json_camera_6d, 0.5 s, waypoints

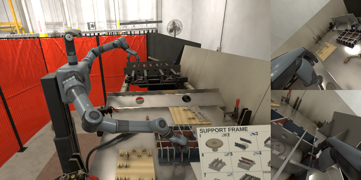R 266 355 867, 19 93 31, 96 -11 -25, 9, tips 23 28 125, 25 62 124, 6 44 74, -13 40 66. L -19 -248 1379, 5 94 33, -97 -3 23, 45, tips 17 -16 123, 26 -78 125, 6 -77 125, -15 -78 121. Base. Camera 714, -5 -94 -34
{"right": {"position": [0.266, 0.355, 0.867], "rotation": [0.205, -0.341, 0.917, 0.961, -0.108, -0.255], "gripper": 0.009, "thumb": [0.023, 0.028, 0.125], "index": [0.025, 0.062, 0.124], "middle": [0.006, 0.044, 0.074], "ring": [-0.013, 0.040, 0.066]}, "left": {"position": [-0.019, -0.248, 1.379], "rotation": [-0.227, 0.333, -0.915, -0.973, -0.025, 0.231], "gripper": 0.045, "thumb": [0.017, -0.016, 0.123], "index": [0.026, -0.078, 0.125], "middle": [0.006, -0.077, 0.125], "ring": [-0.015, -0.078, 0.121]}, "base": [0.000, 0.000, 0.000]}

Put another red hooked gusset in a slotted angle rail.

{"right": {"position": [0.266, 0.355, 0.869], "rotation": [0.206, -0.340, 0.917, 0.961, -0.109, -0.256], "gripper": 0.000, "thumb": [0.024, 0.039, 0.123], "index": [0.025, 0.064, 0.124], "middle": [0.006, 0.044, 0.075], "ring": [-0.013, 0.040, 0.066]}, "left": {"position": [-0.019, -0.248, 1.380], "rotation": [-0.227, 0.333, -0.915, -0.972, -0.025, 0.232], "gripper": 0.045, "thumb": [0.017, -0.016, 0.123], "index": [0.027, -0.078, 0.125], "middle": [0.006, -0.077, 0.125], "ring": [-0.015, -0.078, 0.120]}, "base": [0.000, 0.000, 0.001]}
